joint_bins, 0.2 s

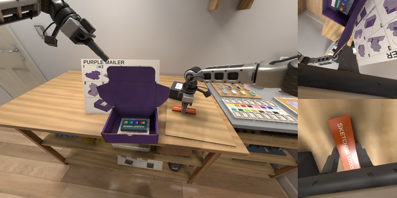R joints 101 43 -118 82 -79 71 -30, 511 -267 27, -1 0 -100, -91 41 0, 39. L joints 116 25 -103 52 -34 90 -53, 537 97 316, -11 -61 -79, 98 4 -17, 0. Torso joints 380. Base. Head -8 38. Camera 126 -12 425, 78 -11 -62, -14 -99 0

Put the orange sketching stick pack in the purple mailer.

141 131 129 133 134 139 129 84 128 128 128 128 128 128 128 0 128 128 128 128 128 128
